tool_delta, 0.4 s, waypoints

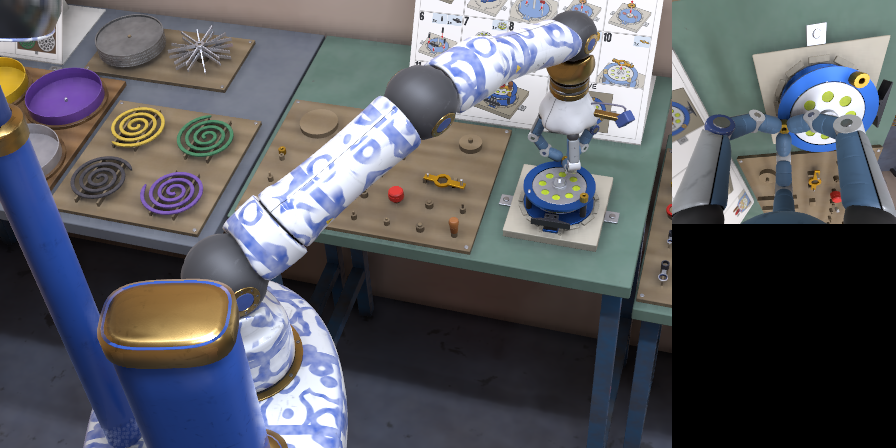R 246 1263 1343, 1 100 0, -83 1 -56, 9, tips 0 -12 133, 11 6 134, -12 6 134. Base. Camera 1317, -7 71 70, 99 10 0

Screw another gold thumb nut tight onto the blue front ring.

R500500500500500512491t500504496i494496494m507496494 B500500500
